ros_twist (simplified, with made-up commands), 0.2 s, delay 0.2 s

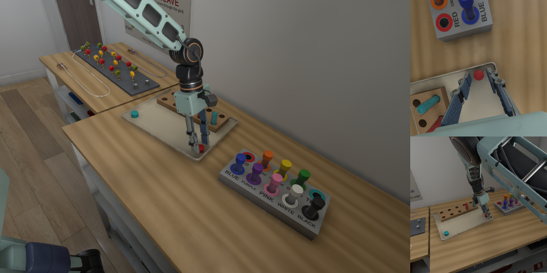R 556 203 39, 13 -23 -97, -88 -48 0, 43. Base. Camera 287 -248 517, 41 64 -65, 89 -45 10

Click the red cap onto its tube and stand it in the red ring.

twist: {linear: {x: 0.002, y: 0.004, z: -0.005}, angular: {x: 0.00, y: 0.00, z: 0.00}}
gripper: {position: 0.043}
cmd_vel: {linear: {x: 0.000, y: 0.000}, angular: {z: 0.00}}
